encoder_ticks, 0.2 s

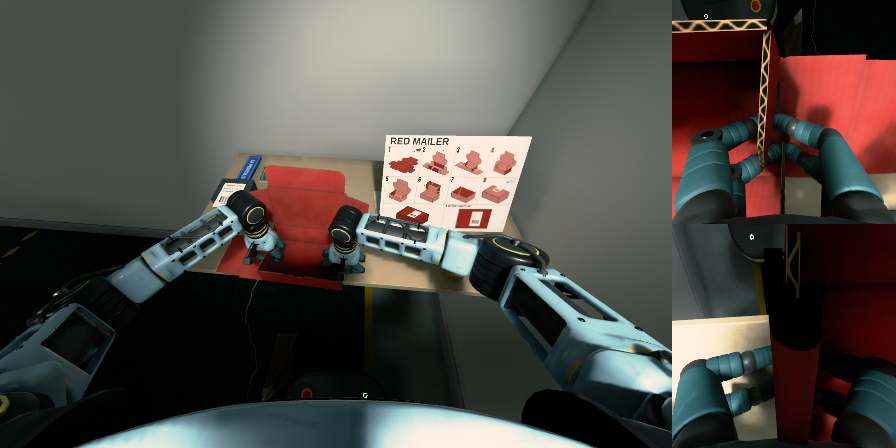R joints 58 17 -85 83 60 -81 -15, 440 -22 -7, 1 0 -100, 14 99 1, 8, tips 19 -10 106, 19 15 105, -19 15 105, -19 -9 106. L joints 40 39 -55 92 54 -89 -58, 472 205 12, 0 -1 -100, 16 99 -1, 0, tips 18 -5 124, 19 -18 125, -19 -8 125, -19 7 125. Torso joints 724. Base. Head 0 52. Camera 122 0 618, 62 0 -79, 0 -100 0
2706,2239,1079,2988,2728,1124,1876,8,19,-10,106,19,15,105,-19,15,105,-19,-9,106,2508,2491,1418,3092,2662,1033,1386,0,18,-5,124,19,-18,125,-19,-8,125,-19,7,125,724,0,0,2048,2049,2640

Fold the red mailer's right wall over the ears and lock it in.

2698,2230,1071,2966,2724,1134,1870,8,19,-10,106,19,15,106,-19,15,106,-19,-9,105,2504,2484,1410,3079,2654,1040,1385,0,18,-15,118,19,-14,125,-19,-5,125,-19,2,124,722,0,0,2048,2048,2640
